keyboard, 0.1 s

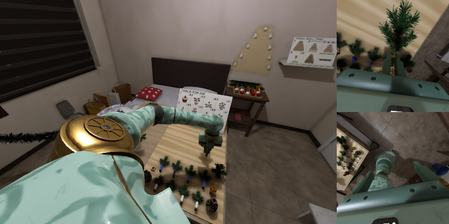R 384 187 -130, 0 100 0, 52 0 -85, 110. L 216 584 431, 2 100 0, 98 -2 -20, 10. Base. Head 59 36. Camera 731, 0 59 81, 100 0 0

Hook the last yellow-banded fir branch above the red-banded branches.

L> a20 r18 w5 q6 x10
